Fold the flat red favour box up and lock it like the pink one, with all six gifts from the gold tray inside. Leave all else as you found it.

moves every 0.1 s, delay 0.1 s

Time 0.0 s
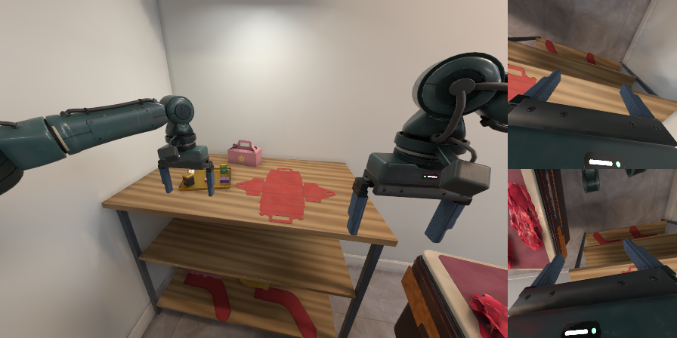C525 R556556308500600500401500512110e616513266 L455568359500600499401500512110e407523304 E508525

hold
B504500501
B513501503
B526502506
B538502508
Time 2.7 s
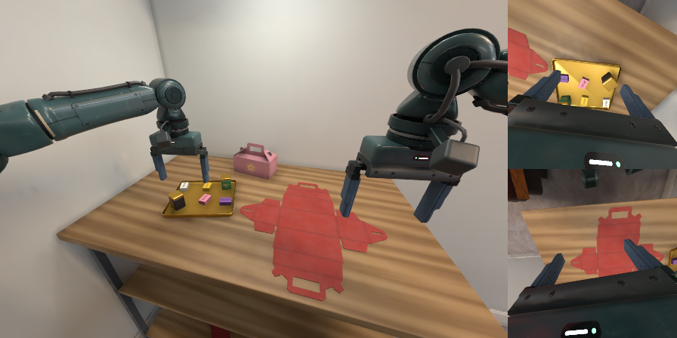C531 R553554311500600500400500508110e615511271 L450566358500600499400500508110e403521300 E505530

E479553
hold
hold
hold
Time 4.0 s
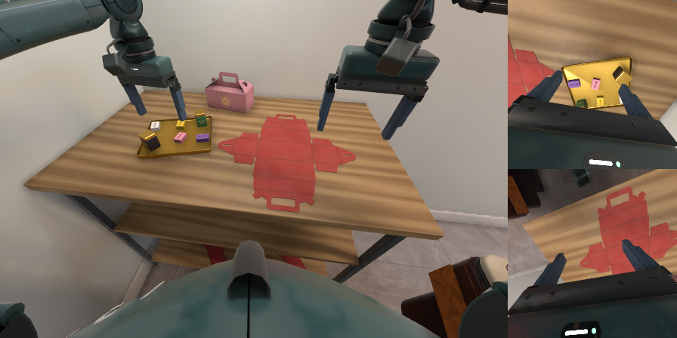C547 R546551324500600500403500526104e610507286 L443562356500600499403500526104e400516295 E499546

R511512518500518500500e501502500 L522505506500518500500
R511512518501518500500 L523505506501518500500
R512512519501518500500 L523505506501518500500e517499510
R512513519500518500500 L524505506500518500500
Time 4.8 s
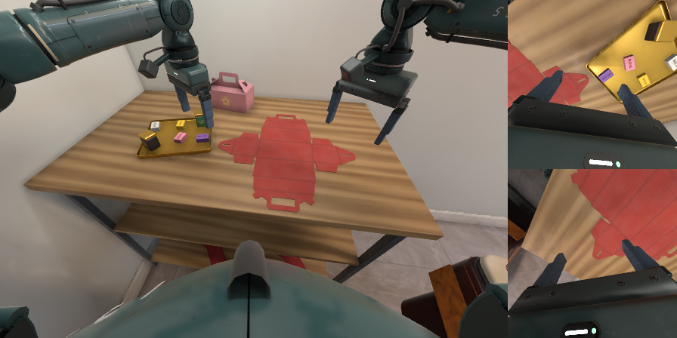C547 R556562340500600499432500574104e610510288 L463567361500600499432500573104e414518304 E499546

R511514518500518500500 L523508507500518500500
R511516518500518500500 L522510507501518500500
R510517516501518500500 L521513505501518500500
R509518514501518500500e497503504 L518514504500518500500e516505505
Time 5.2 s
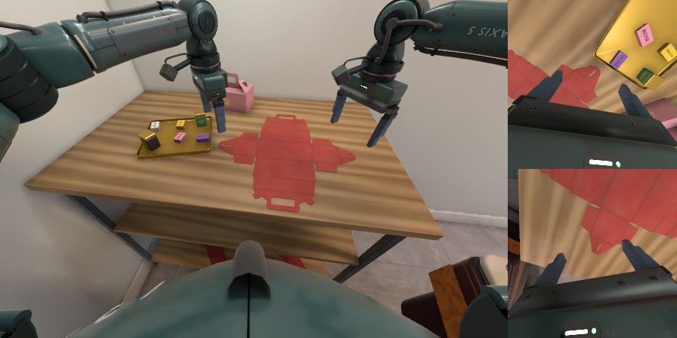C547 R561568347500600499452501588104e609513290 L472570364499600500452500588104e423521308 E499546

R508518512500518500500 L515516504500518500500
R506518510500518500500 L512516504500518500500
R504517508501518500500 L509516503500518500500
R504515507501518500500 L508514502500518499500
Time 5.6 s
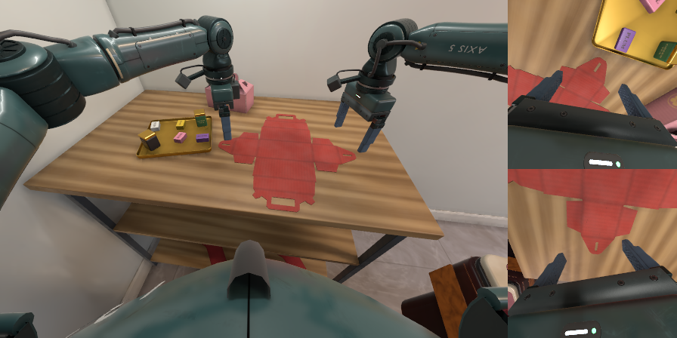C547 R564577353500600499482501598104e608515292 L479577366499600500482500598104e429524310 E499546

R503514505500518500500 L506513501500518499500
R502512504500517500500 L504512501501517500500
R502510503500513500500 L503510501501513500500
R502508502501508500500 L503508501500509500500
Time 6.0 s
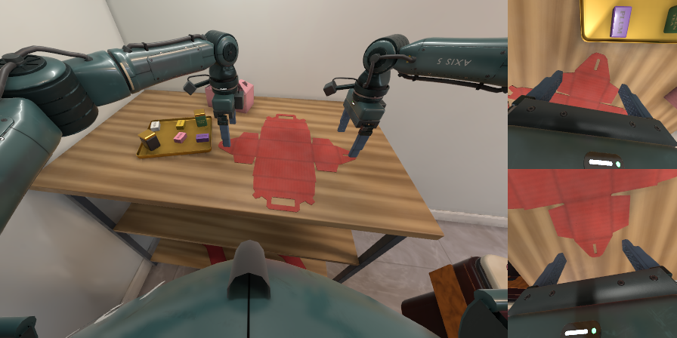C547 R565582355500600499505501600104e607517294 L481583366500600500505500600104e431528311 E499546

R501505501501504500500
hold
R500500500
hold
R500501500 L500502500
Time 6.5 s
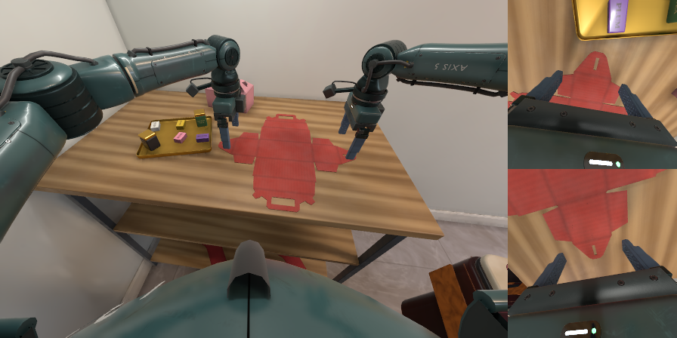C547 R566585356500600500513500599104e607518294 L482585367500600500513500599104e432529311 E499546

R500509500 L499509501
R499517501 L499517502e500504500
R499521501 L499520502
R500519500 L499519502
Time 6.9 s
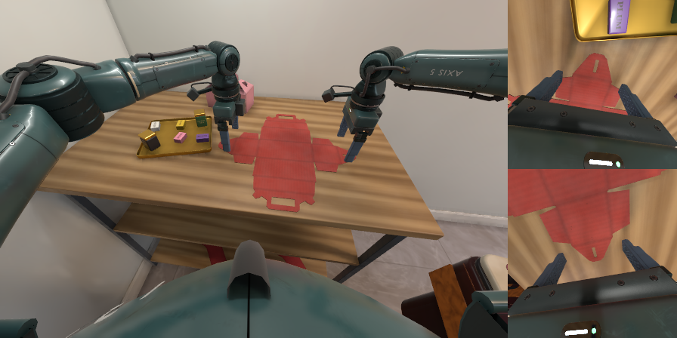C547 R565589356500600500513500599104e607520295 L482589367500600500513500599104e432531311 E499546

R500515500 L499515501500499500500
R500511500 L500510501
L501506500
hold
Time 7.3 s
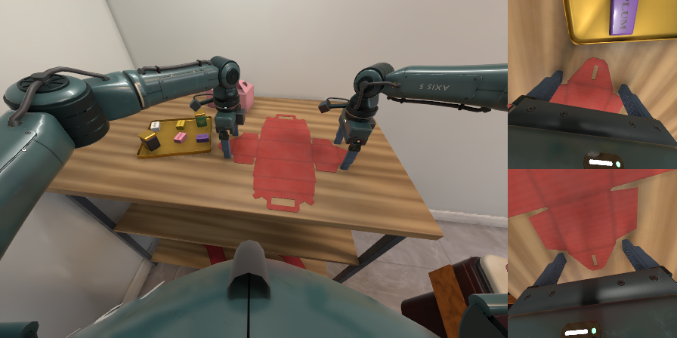C547 R565595356500600500513500599104e607522296 L481595368500600500512500599104e432534311 E499546

hold
R499504500500500500477 L500504500501500500477
hold
R500504501
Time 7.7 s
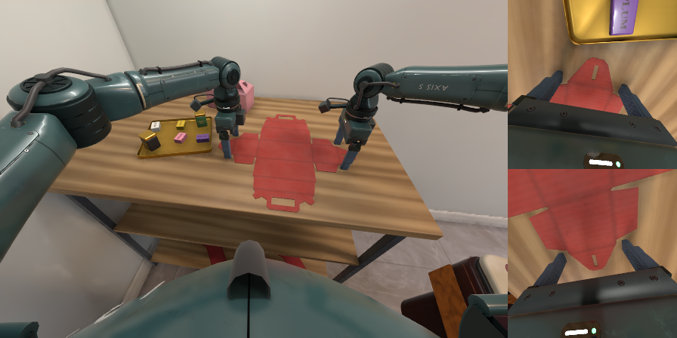C547 R565595356500600499513501599103e607523296 L482595368500600499512501599104e433534312 E499546

hold
hold
hold
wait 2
R500499501500500496500 L500499501501500503500
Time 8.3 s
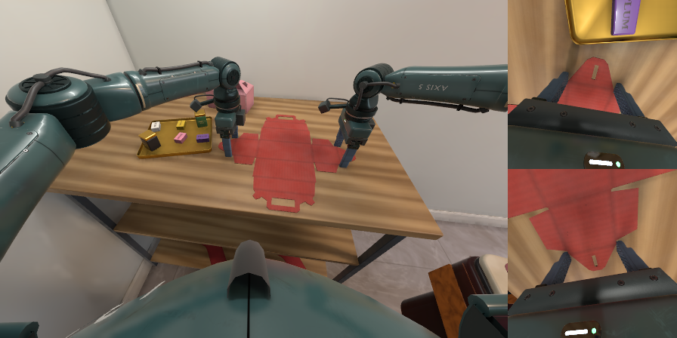C547 R565595356499600499513501599084e607523296 L482595367500600499513501599085e433534312 E499546

R500493501500500492500 L500493500502500507500
R499487501499500489500 L501488499502500510500
R497484500499500489500e483485508 L503484498502500511500
R494483501499500493500e485486506 L505483499501501507500
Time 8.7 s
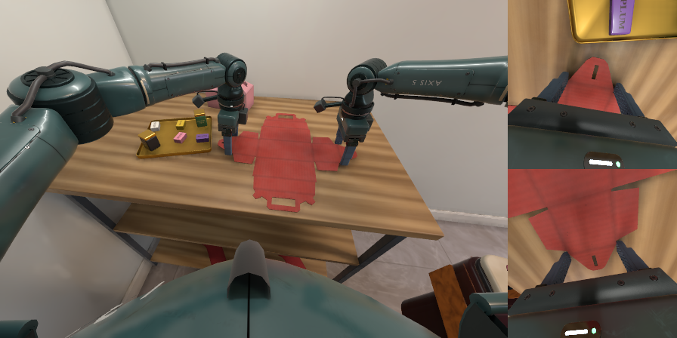C547 R565593356508600499513500599084e603520298 L482593367492600501512500599085e436531312 E499546

R491481501 L509482499500501502500
R487481501500500504500 L513481498499501496500
R484482502501500510500 L516482497499500490500
R481485502502500515500 L519485497498500485500
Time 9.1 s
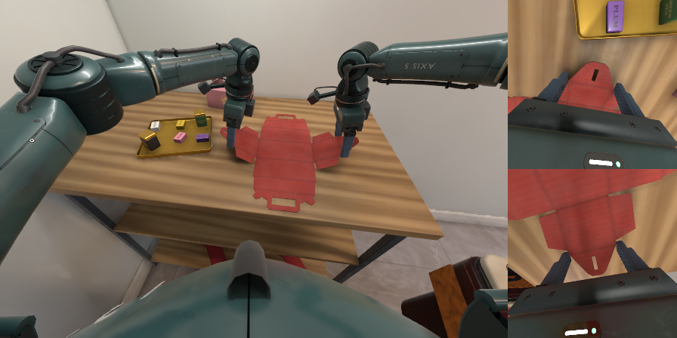C547 R562584356515599498513500599085e599515299 L484584367485599502513500599085e441527312 E499546

R480488502502500518500 L521487497498501482500
R478491503502500519500 L522490497497501481500
R477494503502500519500 L523493496497500481500e489505500
R476497503502500519500 L524497496497500481500e490507500
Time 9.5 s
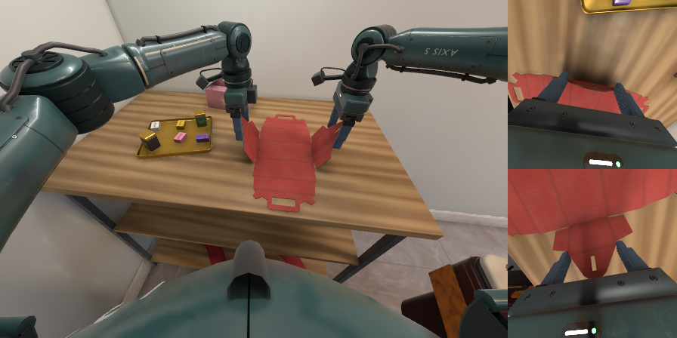C547 R556579357495600501513500599085e603516297 L491578366505600500513500599085e437528312 E499546

R476500503502500519500 L525499496497500481500
R476503503502500519500 L524503496497501481500
R477506503502500518500 L522505497497501482500
R481508503502500516500 L518507497497500484500
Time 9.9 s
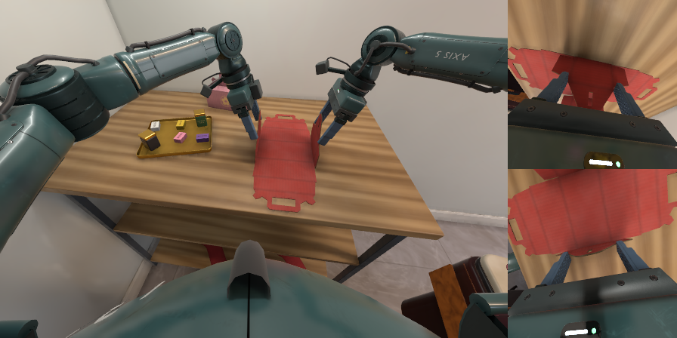C547 R544576358465593504512500599085e607521295 L503577364536593496513499599085e433532312 E499546

R484508503502500514500 L516508497497500486500
R489508502502500511500e505510498 L512507498498500489500
R494506501501501508500 L507505499498500493500
R503501500501501503500 L497500500
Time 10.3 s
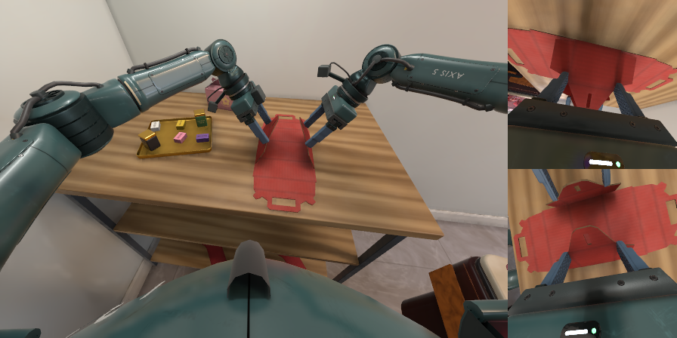C547 R537579359446584506512500599085e610528295 L510579363554584493513499599085e430540311 E499546

R512497499500501498500 L487496501500500501500
R521495498499501495500 L479495503500500505500
R526496497499501494500 L475496503500500507500
R529500497499500494500 L473500504501500507500
